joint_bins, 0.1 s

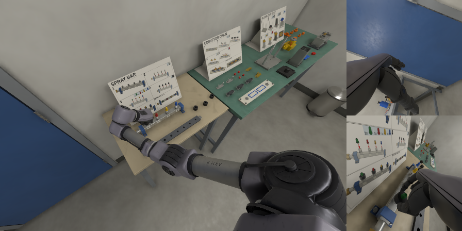R joints 41 -7 46 -41 -98 104, 595 -308 940, 0 0 -100, -19 -98 0, 16, tips 14 25 124, 22 68 125, 5 45 62, -12 43 56, -28 40 51. L joints -10 24 110 154 41 -161, 503 376 929, 42 55 -72, -89 9 -45, 96, tips 15 12 123, 26 -105 124, 5 -106 125, -16 -106 122, -40 -102 103. Torso joints 554. Base. Head -53 56. Camera 203 -57 1655, 34 -44 -83, -80 -60 0

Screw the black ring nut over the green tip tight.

114 129 152 131 146 87 40 128 128 128 128 128 128 128 128 128 128 128 128 128 128 128 128 128 128 128 128 128 255 128 128 128 128 128 128 128 128 128 128 128 128 128 128 128 128 128 128 128 128 128
